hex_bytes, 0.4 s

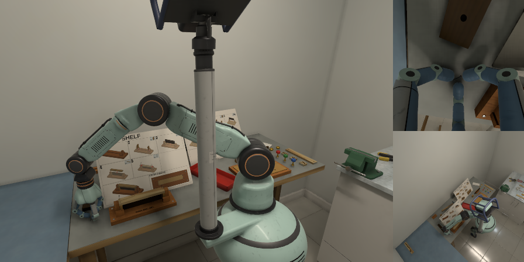R -420 629 687, 1 100 0, 98 0 22, 16, tips 0 -16 133, 14 8 133, -14 8 133. Base. Camera 634, 0 35 94, 100 0 0

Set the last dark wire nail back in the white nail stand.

803801854800800800E3780080080080D8007FC800800800800800800
